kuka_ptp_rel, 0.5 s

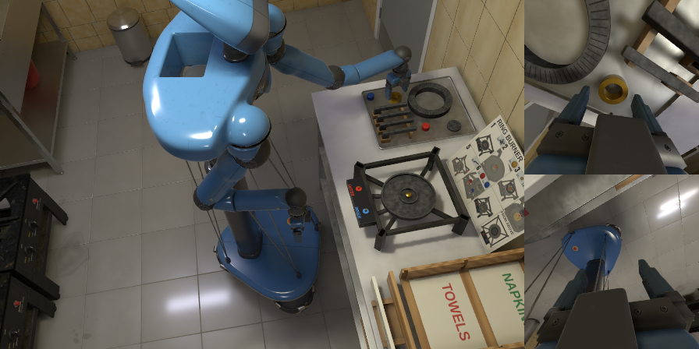R joints 0 -40 140 0 -100 0, 194 -215 74, 0 0 -100, 0 -100 0, 94. L joints 30 36 55 0 -91 -86, 569 494 55, 0 0 -100, -83 -56 0, 77. Torso joints 776. Base. Camera 351 -1021 1716, -17 53 -83, 98 12 -12

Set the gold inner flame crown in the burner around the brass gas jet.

R: PTP_REL {A1 -0.10, A2 -0.02, A3 0.01, A4 -0.01, A5 0.02, A6 0.10}
L: PTP_REL {A1 -0.43, A2 0.33, A3 -4.68, A4 -0.62, A5 4.06, A6 0.50}
